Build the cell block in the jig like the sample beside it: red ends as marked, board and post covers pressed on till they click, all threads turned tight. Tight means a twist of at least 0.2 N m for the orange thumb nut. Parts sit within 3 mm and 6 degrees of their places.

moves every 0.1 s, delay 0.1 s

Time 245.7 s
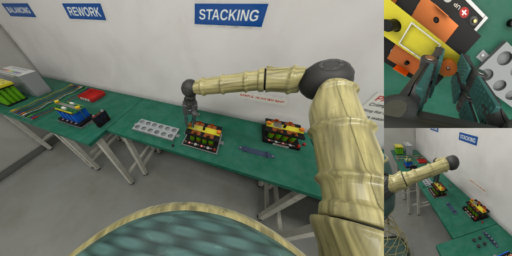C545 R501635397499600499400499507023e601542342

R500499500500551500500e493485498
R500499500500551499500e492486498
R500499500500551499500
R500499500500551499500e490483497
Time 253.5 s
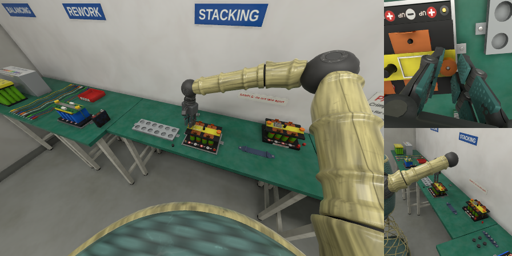C545 R501635397499600500433500574022e599537341

R500500500499551500500e490485498
R500500500500551499500e489484497
R500500500500552499500
R500500500500553499500e487481496
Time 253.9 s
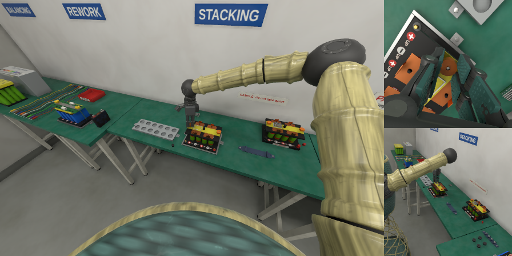C545 R501635397499600500494500600022e596530340

R499500500500553499500
R499500500499553500500e485481496
R499500500500554500500e484481495
R500500500500554500500
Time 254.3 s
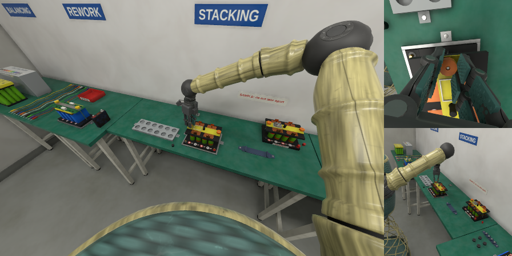C545 R501635398499600500575501566022e589522338

R500500500500554500500e480479493
R499500500500554499500
R499500500499554499500e475479493
R499500500500554499500
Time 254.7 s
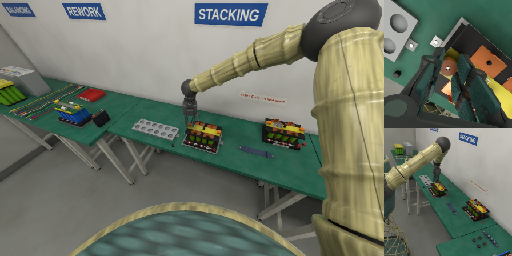C545 R501635398499600500600501500022e580512335

R499500499500554499500e472479491
R499500499500554500500
R499501499500553500500e469481490
R499501499500553499500
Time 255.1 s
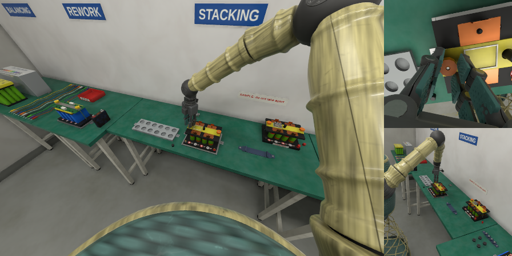C545 R501635397499600500560500420022e569503331

R499501499500554499500e464484489
R499501499499554499500
R499501499499554500500
R499501499500553500500e462489488
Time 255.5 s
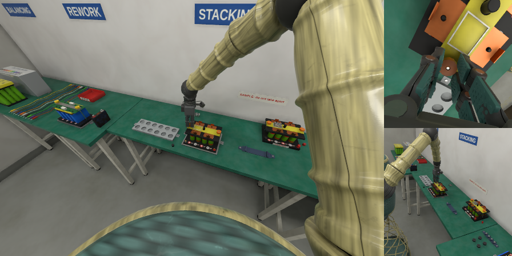C545 R501635398499600500492500400022e554496326

R499501499500543499512
R499501499500522499500
hold
hold
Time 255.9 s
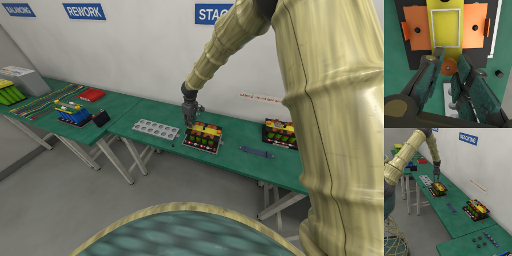C545 R502635398499600500437499423022e542492322

hold
hold
hold
hold
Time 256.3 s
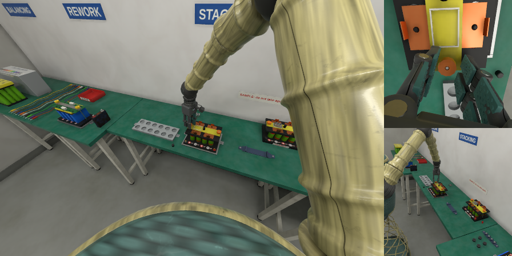C545 R501635397500600500437500423034e541493322

R500499500500490500500
R500499500500469500500e525506509
R500500500500453500500
R501500501500448500500e537513513
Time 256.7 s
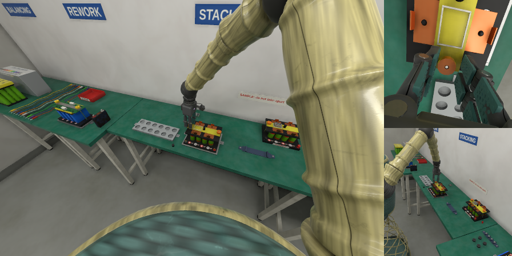C545 R501635397500600500463500407034e546494324

R500500500500447500500
R500500500500447500500e536516512
R500500500500447500500
R500500500500448500500e533519511
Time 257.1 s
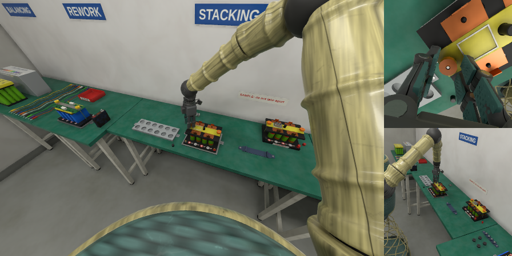C545 R501635397500600500542500409034e562499329

R500500500500448500500
R500500500500448500500e530521510
R500500500500447500500
R500500500499447500500e525522509
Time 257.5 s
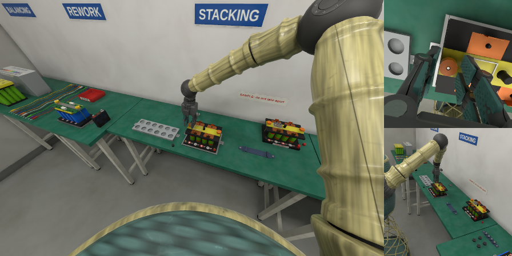C545 R501635397500600500595500468034e575508333

R500500500499448500500
R500500500500448500500e522522507
R499500499500447501500
R500500500500447501500e518521506
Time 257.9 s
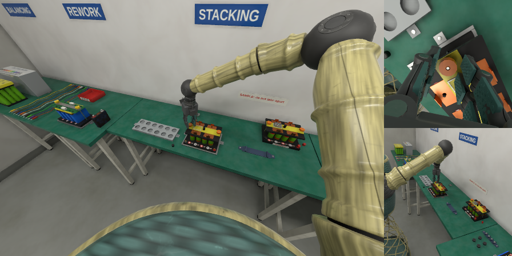C545 R501635397500600500589500546034e585518337

R500500500500448500500e516520505
R500500500500448500500
R499500500500447500500e513519504
R499500500500447500500
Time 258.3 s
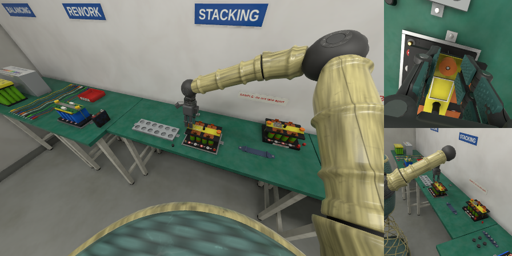C545 R501635397500600499529501596034e592526339

R500500500500448500500e511519504
R500500499500447500500
R500500499500447500500e510517503
R500500500500448500500
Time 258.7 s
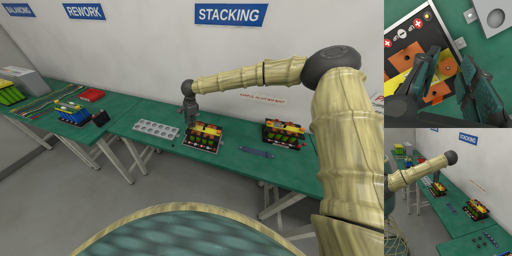C545 R501635397500600499451501587034e597534341

R499501500500448501500e509516502
R499500500500449501500
R500500500500457500466e506511501
R500499500501477500500
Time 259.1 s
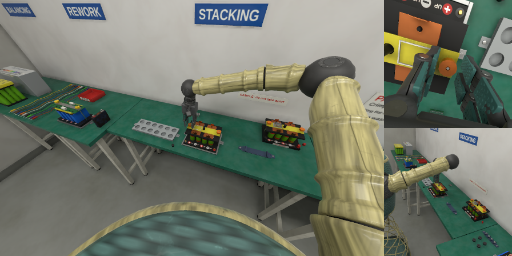C545 R501635397499600499404500528034e600541342

R500500500500493500500
hold
hold
hold
hold
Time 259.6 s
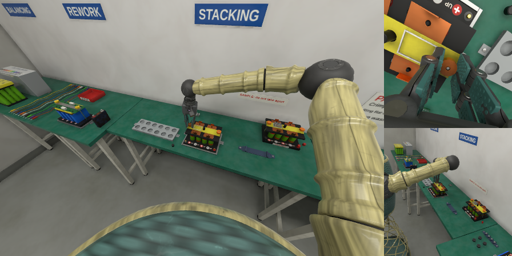C545 R501635397500600499401500515021e601542342

R500500500500522500500e498495499
R500500500500543500500e496489498
R500500500500549500500e494487498
R500500500500550500500e494486498
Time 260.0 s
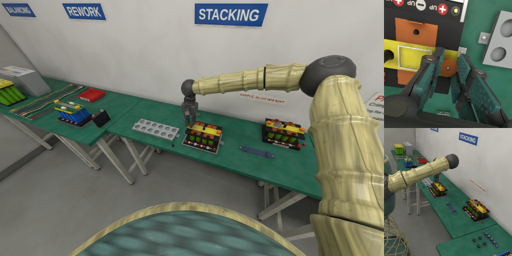C545 R501635397499600499416500554021e600540342

R500500500500550500500e492486498
R500500500500550499500e491486498
R500500500500550499500
R500500500500550500500e489483497
